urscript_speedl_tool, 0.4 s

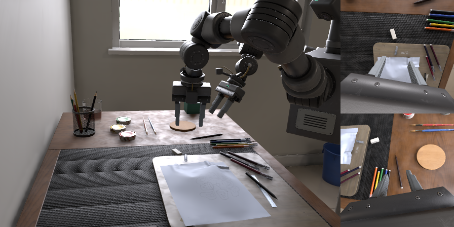R 189 370 1186, -52 81 -26, -44 0 90, 48. L 69 325 939, 0 99 12, 100 1 -1, 60. Camera 469, 1 31 95, 100 -4 0

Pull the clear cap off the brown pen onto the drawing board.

speedl(in_tool([0.009, 0.001, -0.053, 0.00, 0.00, 0.00]), a=5) # right
rq_move(116) # right
speedl(in_tool([-0.002, -0.001, -0.001, 0.00, 0.00, 0.00]), a=5) # left
rq_move(116) # left
